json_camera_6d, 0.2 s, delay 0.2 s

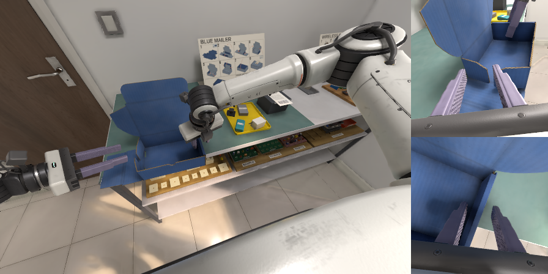R -20 21 553, -5 39 92, 88 -42 23, 46. L -294 57 472, 70 -23 68, 66 57 -49, 50. Base. Head -17 49. Camera 1324, 0 -66 -75
{"right": {"position": [-0.020, 0.021, 0.553], "rotation": [-0.477, -0.820, 0.316, 0.878, -0.422, 0.229], "gripper": 0.046}, "left": {"position": [-0.294, 0.057, 0.472], "rotation": [0.274, -0.788, -0.552, 0.662, 0.571, -0.486], "gripper": 0.050}, "base": [0.000, 0.000, 0.000], "head": [-0.302, 0.849]}

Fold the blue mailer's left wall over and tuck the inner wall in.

{"right": {"position": [-0.017, 0.030, 0.556], "rotation": [-0.283, -0.866, 0.411, 0.956, -0.221, 0.193], "gripper": 0.007}, "left": {"position": [-0.292, 0.070, 0.491], "rotation": [0.377, -0.727, -0.574, 0.414, 0.687, -0.597], "gripper": 0.050}, "base": [0.000, 0.000, 0.000], "head": [-0.300, 0.849]}
